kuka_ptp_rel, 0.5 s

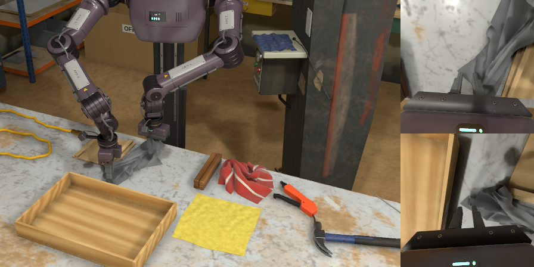R joints 55 30 -78 65 -71 -24 31, 516 -190 58, 0 0 -100, -100 6 0, 22. L joints 68 2 -111 79 -65 -17 -36, 373 -40 58, -1 0 -100, -39 -92 0, 22. Torso joints 881. Base. Camera 1945 68 1114, -85 3 -53, 2 100 3

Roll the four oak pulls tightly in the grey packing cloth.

R: PTP_REL {A1 -0.32, A2 -2.04, A3 -0.80, A4 -4.40, A5 2.17, A6 0.69, A7 -2.57}
L: PTP_REL {A1 -1.13, A2 0.45, A3 -1.61, A4 -0.86, A5 2.37, A6 -0.75, A7 -0.77}
